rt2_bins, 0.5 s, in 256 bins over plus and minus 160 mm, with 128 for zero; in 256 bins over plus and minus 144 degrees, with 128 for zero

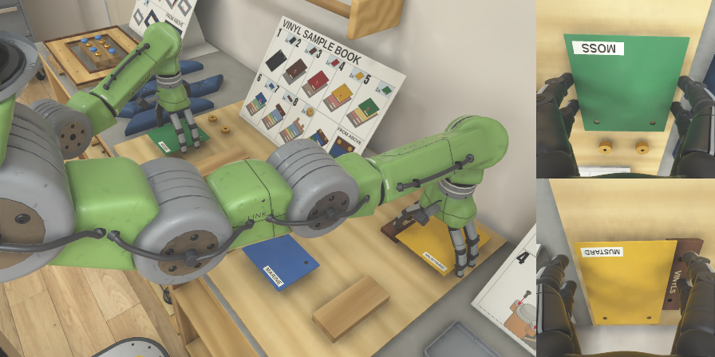R 701 -290 828, 5 0 -100, -1 100 0, 126, tips 18 -74 147, 18 74 146, -18 74 147, -18 -74 147. L 461 345 817, 1 1 -100, 0 100 1, 119, tips 18 68 147, 18 -67 148, -18 -67 148, -18 67 148. Base. Camera 120 -510 1447, 45 60 -66, 81 -59 2

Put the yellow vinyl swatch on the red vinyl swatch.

0 128 128 120 128 128 128 3 128 133 127 128 123 128 128 124 128 128 132 128 128 128 128 128 128 128 56 128 109 131 128 156 129 128 156 129 128 100 129 128 128 128
